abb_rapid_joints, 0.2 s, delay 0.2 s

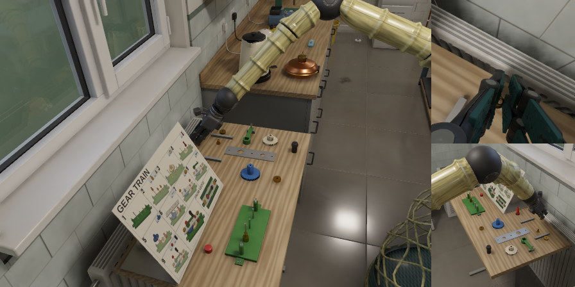R joints 117 22 21 78 -85 -19 -116, 1020 -315 64, 59 -5 -80, -8 -100 0, 10. Torso joints 617. Camera 874 882 924, 5 -80 -60, -100 -1 -6
MoveAbsJ [116.7,21.8,20.7,77.7,-85.4,-19.5,-116.3], vmax, fine, tool0;
g_MoveTo 10.0;
Set_torso [616.6];

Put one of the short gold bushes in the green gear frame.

MoveAbsJ [122.6,17.9,18.9,88.0,-96.8,-18.3,-101.2], vmax, fine, tool0;
g_MoveTo 0.3;
